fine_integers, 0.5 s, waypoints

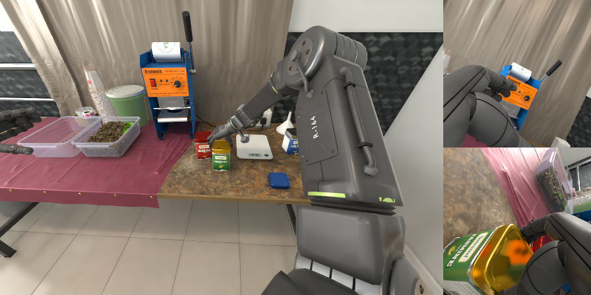R 558 -455 112, 23 -27 -94, 74 68 -1, 76, tips 11 -4 104, 19 84 105, 5 84 105, -9 36 47, -18 35 43. L 587 25 351, -21 -97 -16, -88 25 -39, 81, tips 13 10 103, 18 -89 104, 3 -89 105, -11 -90 102, -24 -88 86. Camera 118 -59 513, 61 -55 -57, -67 -74 0
55825,-45457,11242,11250,25752,-2230,7617,1100,-447,10442,1912,8412,10488,527,8448,10521,-893,3598,4703,-1846,3504,4309,58663,2507,35076,8755,-17016,12652,8060,1263,1029,10332,1775,-8898,10428,336,-8947,10526,-1056,-9014,10209,-2362,-8787,8574

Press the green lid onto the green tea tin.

55847,-45489,10006,11247,25802,-2247,6097,1359,3971,10065,1869,5975,10639,450,6365,10426,-911,3622,4689,-1814,3506,4312,58735,2515,35019,8757,-17006,12651,8060,1263,1029,10332,1775,-8898,10427,336,-8947,10526,-1056,-9014,10208,-2362,-8787,8574
